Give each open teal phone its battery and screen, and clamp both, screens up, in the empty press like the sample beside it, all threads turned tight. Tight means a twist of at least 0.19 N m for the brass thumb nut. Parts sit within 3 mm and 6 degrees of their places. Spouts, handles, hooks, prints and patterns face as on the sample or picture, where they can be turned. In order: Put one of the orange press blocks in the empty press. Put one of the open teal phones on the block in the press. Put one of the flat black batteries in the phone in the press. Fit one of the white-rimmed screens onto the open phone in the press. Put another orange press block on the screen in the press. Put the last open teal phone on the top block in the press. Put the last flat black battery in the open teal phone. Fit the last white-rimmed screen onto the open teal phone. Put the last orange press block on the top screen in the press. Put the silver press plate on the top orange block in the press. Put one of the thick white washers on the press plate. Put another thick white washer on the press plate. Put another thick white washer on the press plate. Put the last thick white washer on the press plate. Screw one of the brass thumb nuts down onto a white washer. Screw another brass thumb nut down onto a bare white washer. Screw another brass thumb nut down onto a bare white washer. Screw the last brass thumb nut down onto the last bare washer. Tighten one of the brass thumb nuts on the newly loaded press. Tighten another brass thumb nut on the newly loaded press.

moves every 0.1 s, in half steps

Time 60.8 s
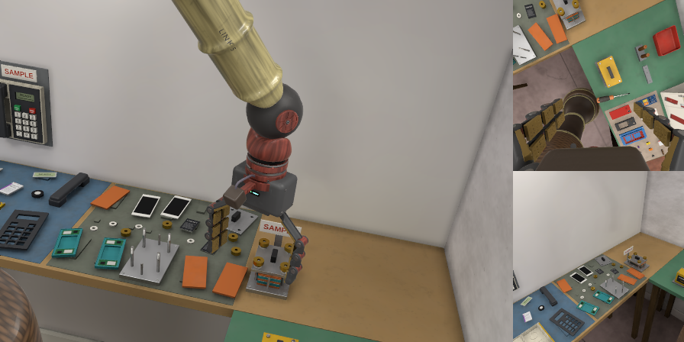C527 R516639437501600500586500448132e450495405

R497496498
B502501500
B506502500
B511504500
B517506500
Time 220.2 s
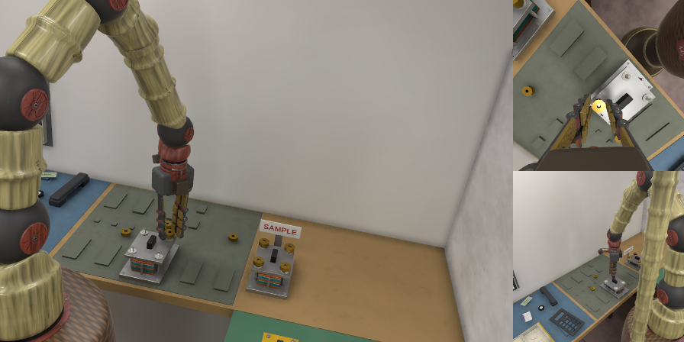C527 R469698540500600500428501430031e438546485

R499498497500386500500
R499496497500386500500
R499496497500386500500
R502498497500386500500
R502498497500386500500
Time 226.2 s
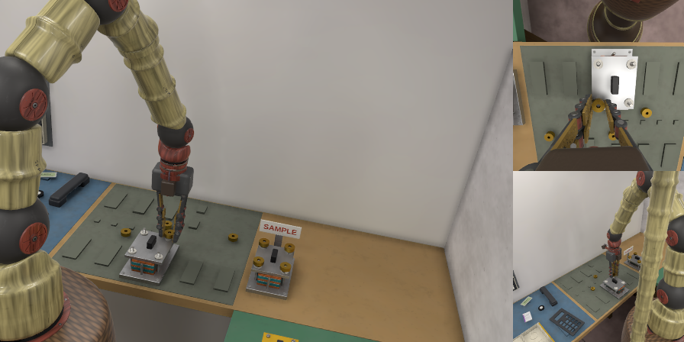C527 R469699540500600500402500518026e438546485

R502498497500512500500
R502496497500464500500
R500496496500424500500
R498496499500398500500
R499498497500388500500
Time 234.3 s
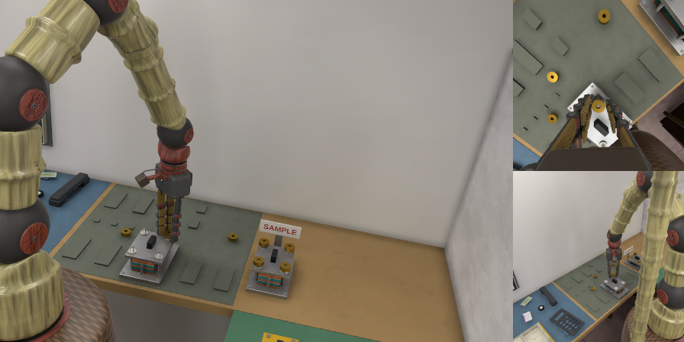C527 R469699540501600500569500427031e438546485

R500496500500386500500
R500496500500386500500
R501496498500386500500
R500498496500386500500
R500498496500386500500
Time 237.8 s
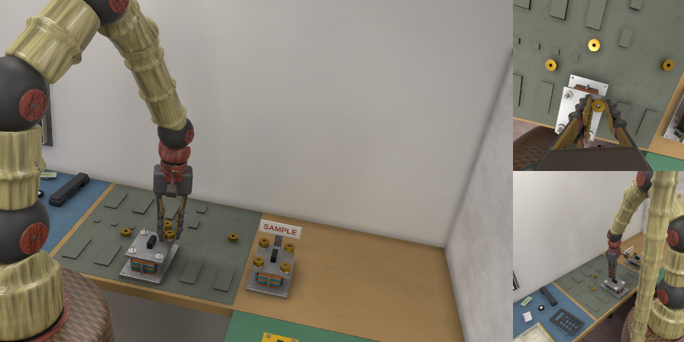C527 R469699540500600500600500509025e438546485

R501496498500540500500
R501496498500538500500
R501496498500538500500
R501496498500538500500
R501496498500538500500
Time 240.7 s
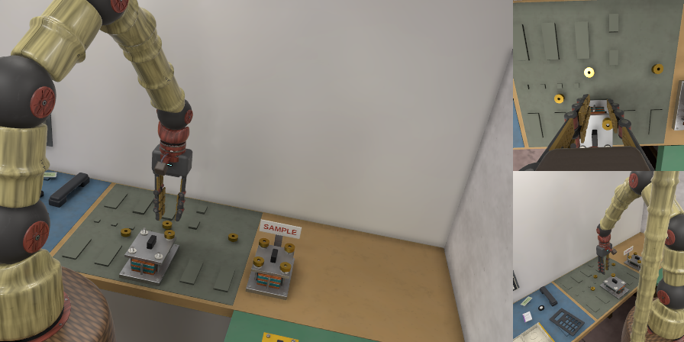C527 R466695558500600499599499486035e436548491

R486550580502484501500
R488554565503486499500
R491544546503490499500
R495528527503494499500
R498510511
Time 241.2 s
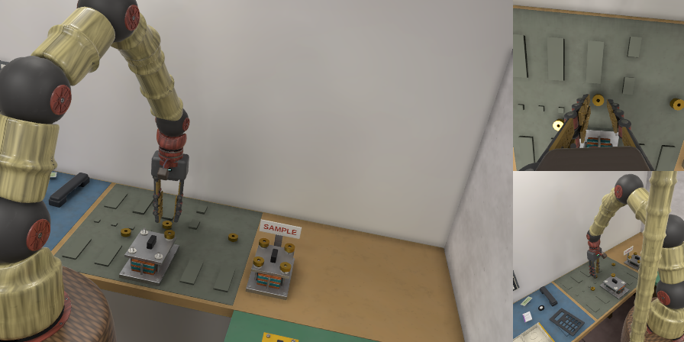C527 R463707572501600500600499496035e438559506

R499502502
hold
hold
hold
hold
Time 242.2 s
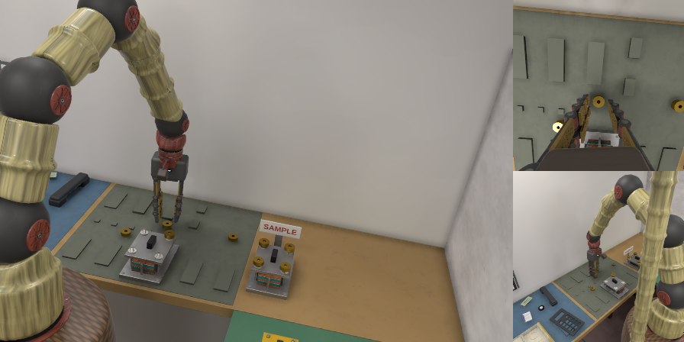C527 R463707572501600500600499496035e438559507

hold
hold
hold
hold
R502500497
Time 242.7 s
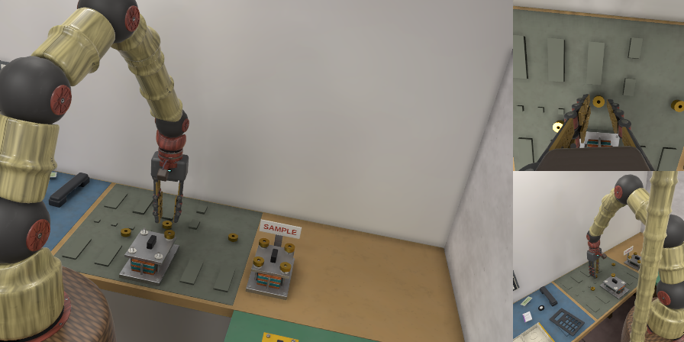C527 R463707572501600500600499496035e438559507

R502508497
R500518496
R499522497
R501518498
R501510498
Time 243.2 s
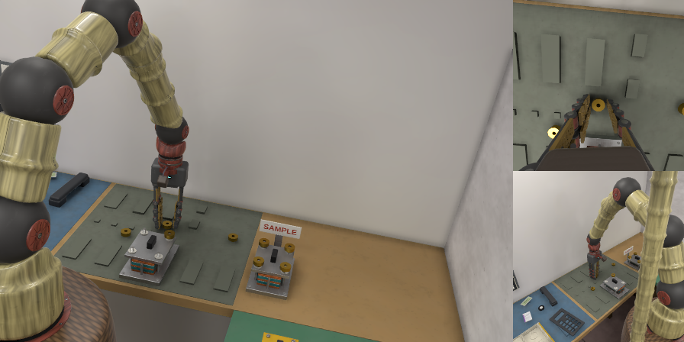C527 R463712572501600500600499496035e439562509

R499504497
hold
hold
R502496497500500500488
hold
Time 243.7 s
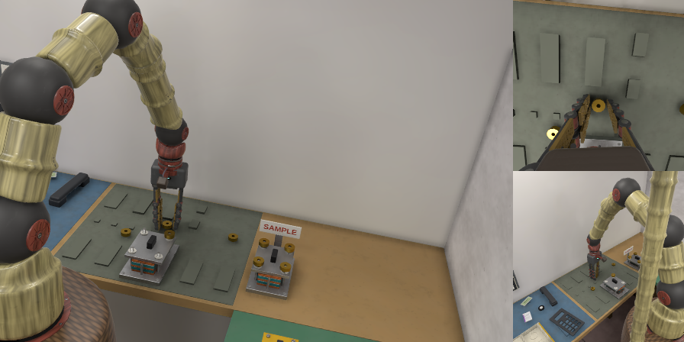C527 R463713572501600500600499496035e439563509

R501498498
hold
hold
hold
hold
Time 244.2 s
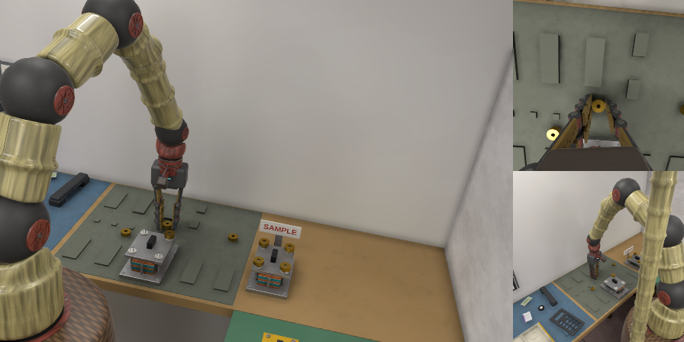C527 R463713572501600500600499496026e439563509

hold
hold
R499496497500500500496
hold
hold
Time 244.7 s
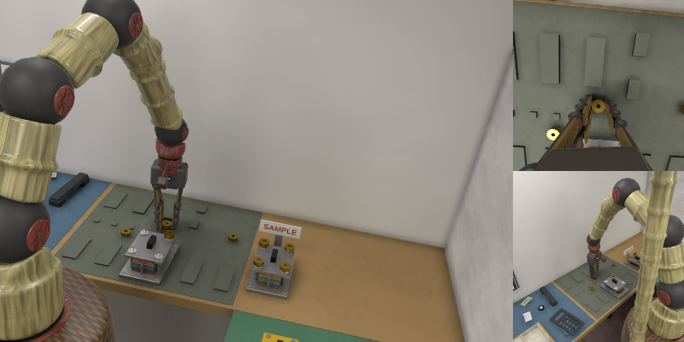C527 R463713572501600500600499496026e439563509

hold
hold
hold
hold
hold
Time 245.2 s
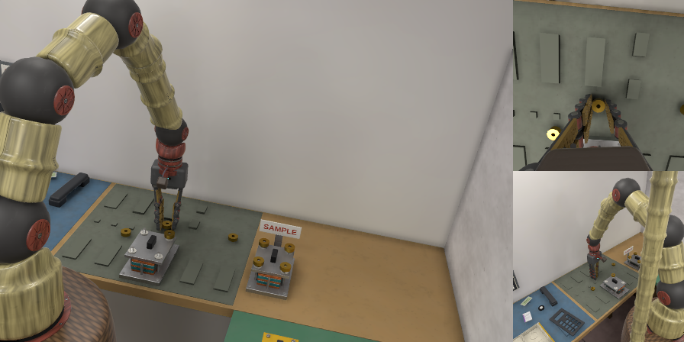C527 R463713572501600500600499496026e439563509

R501492498
R502488497502498501500
R500480493502492501500
R497474486500486500500
R495464478500472500500
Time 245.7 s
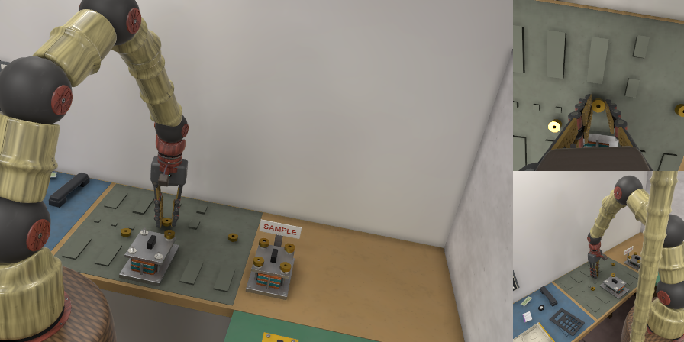C527 R463709571501600501600499503026e439560507

R491456469500456500500
R488452455500438500500
R484450446497424501500
R482454437497412501500
R481460435499404502500
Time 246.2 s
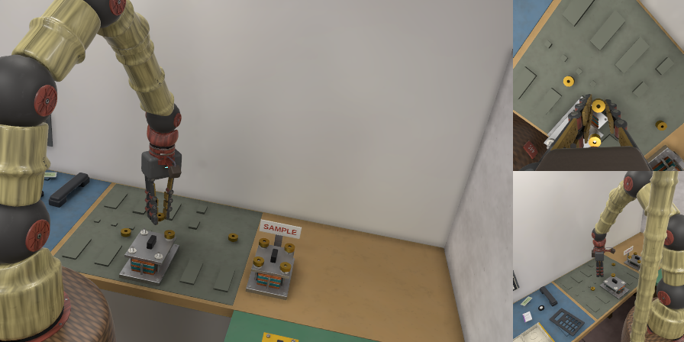C527 R459698558501600500577499564026e434550495

R482468433499402502500
R482476433500402500500
R481486432500400500500
R482492430498400499500
R482494430497400501500
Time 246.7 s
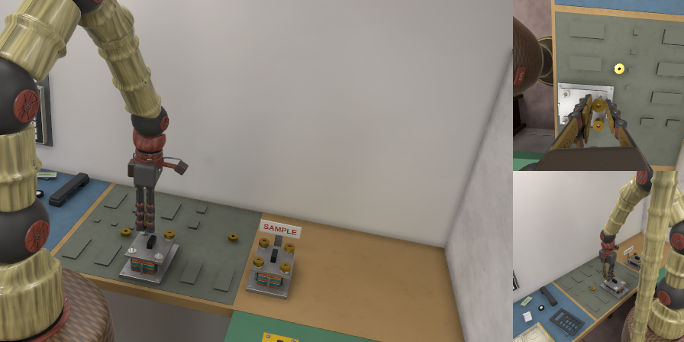C527 R454694540501600501497499600026e430543481

R481496432499402502500
R482498437499408502500
R483498443500416500500
R487496452500430500500
R491496461498444499500
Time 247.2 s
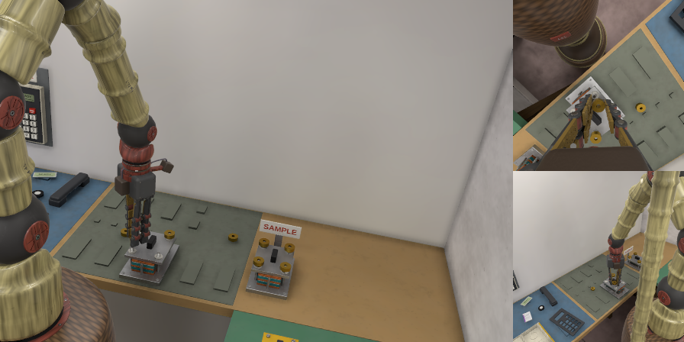C527 R449694526500600501429500571026e426539471

R493496472497462501500
R496498483499478502500
R498498492500490500500
hold
hold
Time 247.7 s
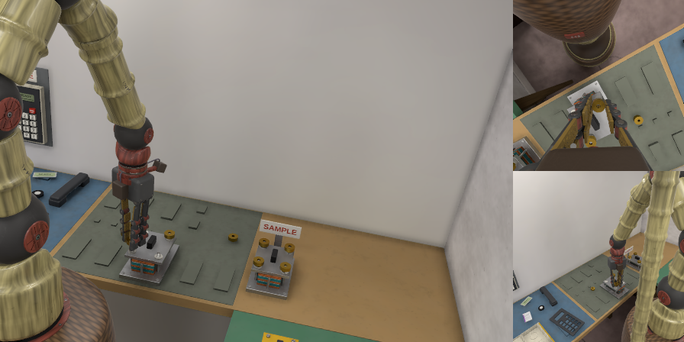C527 R448694523501600500419501559026e425538469

hold
hold
hold
hold
hold
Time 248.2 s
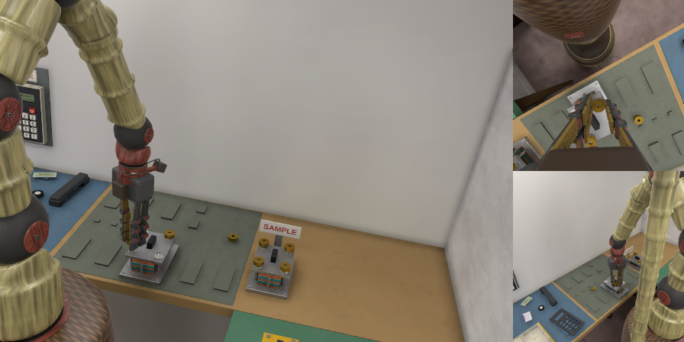C527 R448694523501600500420501559026e425538469

hold
hold
hold
hold
hold
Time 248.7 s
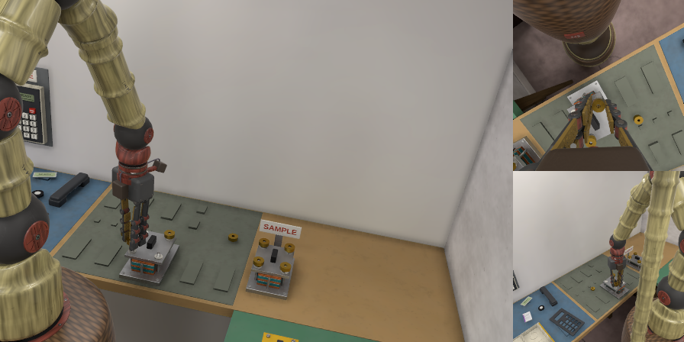C527 R448694523501600500420501559026e425538469

hold
hold
R502498497
R502502497
R502508497
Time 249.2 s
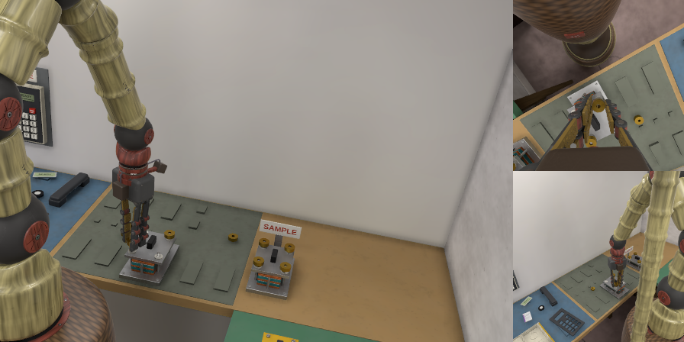C527 R449695523501600500420501559026e426538469

R501512498
R499514497
R499510497
R500506496
hold
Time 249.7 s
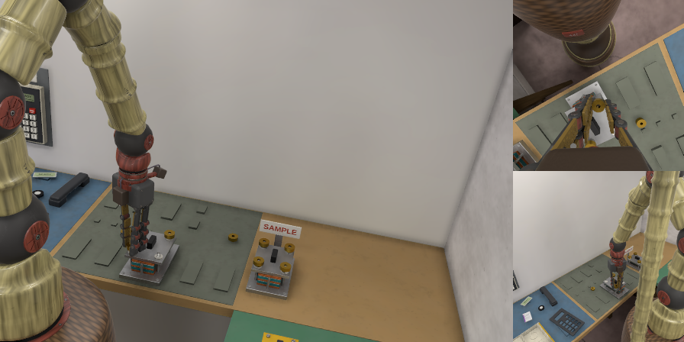C527 R449698523501600500420500559026e427540472

hold
R501496498500522500500
R501496498500548500500
R502496497500576500500
R502496497500598500500
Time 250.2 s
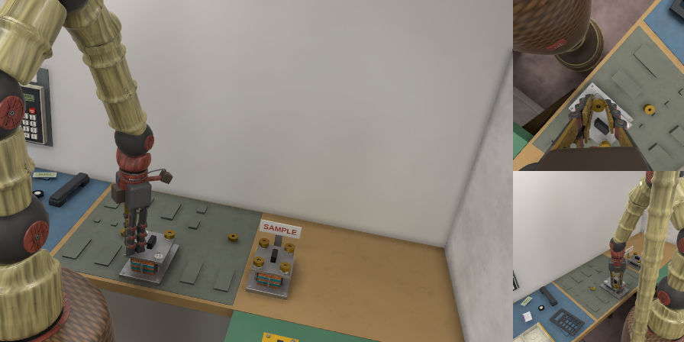C527 R449698523500600500450500587026e427540472

R502496497500608500500
R502496497501610498500
R502496497501610498500
R502496497500610500500
R502496497500610500500
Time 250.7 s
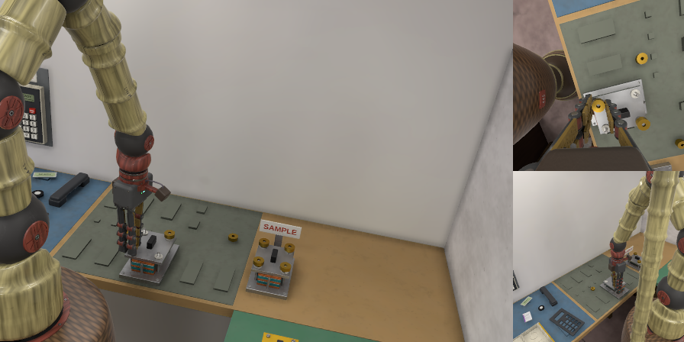C527 R449698523500600501546499589026e427540472

R502496497500610500500
R502496497500610500500
R500496496500610500500
R500496496500610500500
R500496496500610500500
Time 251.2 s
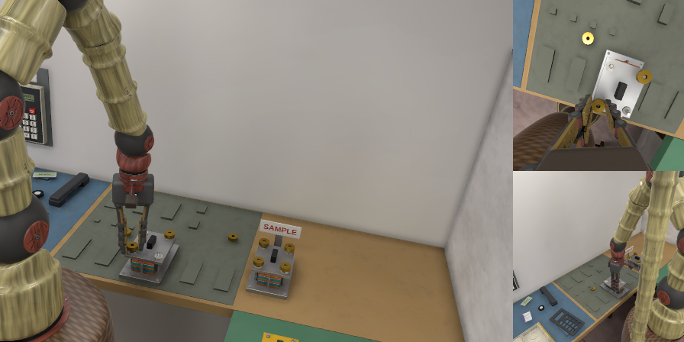C527 R449698523500600501600500508026e427540472

R500496496500610500500
R499496497500610500500
R499496497500610500500
R499496497500610500500
R499496497500610500500
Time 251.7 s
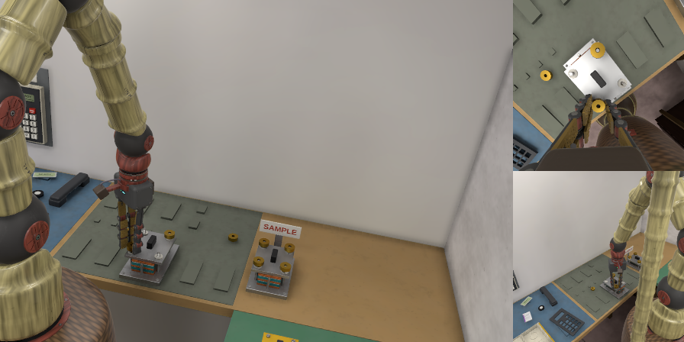C527 R449698523501600500561500420026e427540472

R499496497500610500500
R501496498500608500500
R501496498500608500500
R501496498500610500500
R501496498500610500500
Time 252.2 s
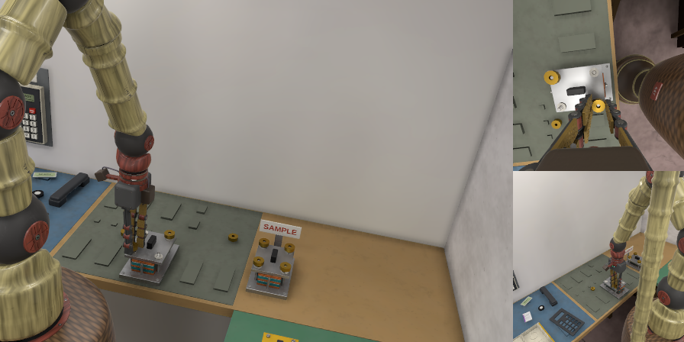C527 R449698523500600500466500406026e427540472

R501496498500610500500
R501496498500610500500
R501498498500610500500
R501498498500606500510
R501498498500588500506
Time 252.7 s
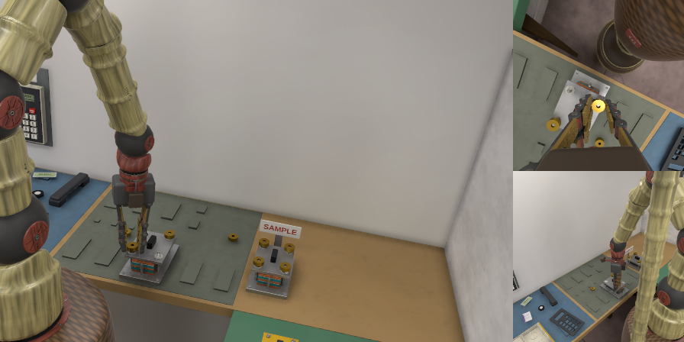C527 R449698523500600500403500476026e427540472

R501498498500560500500
R502498497500512500500
R500496496500466500500
R500496496500426500500
R498496499500402500500
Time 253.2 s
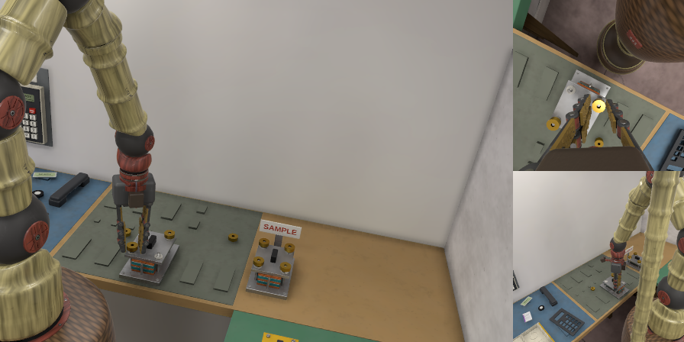C527 R449698523500600500410500457032e427540472

R498498499500392500500
R498498499502390501500
R499498497502390501500
R500496496500390500500
R500496496500390500500
